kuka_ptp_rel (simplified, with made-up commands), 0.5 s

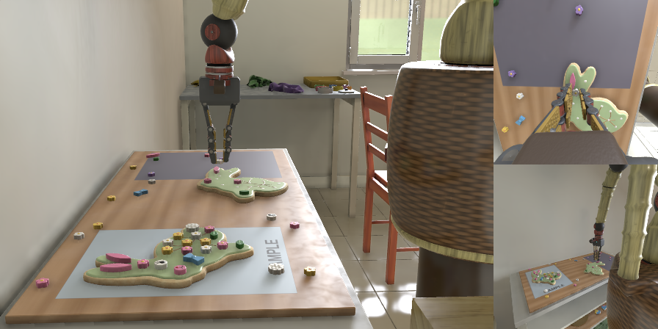R joints -1 30 40 86 0 23 66, 583 12 74, 2 0 -100, -90 -43 -2, 15. Torso joints 368. Base. Camera 118 1092 353, 33 -91 -25, -94 -34 -1

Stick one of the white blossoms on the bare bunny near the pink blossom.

PTP_REL {A1 -2.29, A2 -6.11, A3 4.38, A4 8.86, A5 0.81, A6 -6.63, A7 2.37}
GRIP(9.7)
